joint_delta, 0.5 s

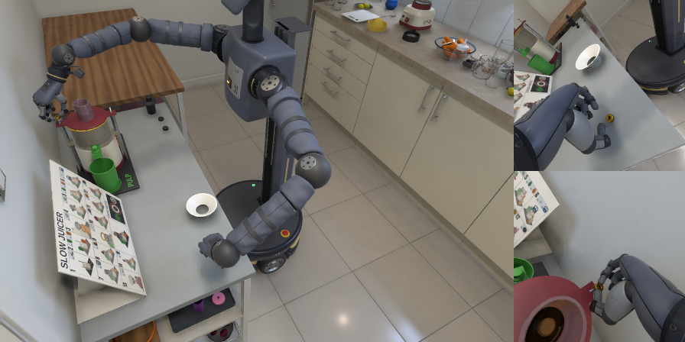R joints 98 25 -101 54 102 -50 -2, 745 -146 1004, 3 2 -100, 86 50 4, 5, tips 19 33 106, 19 59 109, 7 45 63, -10 43 56, -22 42 51. L joints 60 81 -90 77 135 -69 -113, 386 479 776, 1 -3 -100, -1 100 -4, 16, tips 17 -25 106, 17 -69 108, 6 -43 74, -10 -40 66, -22 -39 60. Torso joints 657. Base. Camera 560 1033 1718, -34 -63 -69, -90 44 4

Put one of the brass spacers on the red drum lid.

R500504500507498502503495t500518489i503481487m500500500r500500500l500500500 L500500500500500500500499t500500500i500500499m500500500r500500500l500501500 B500500500
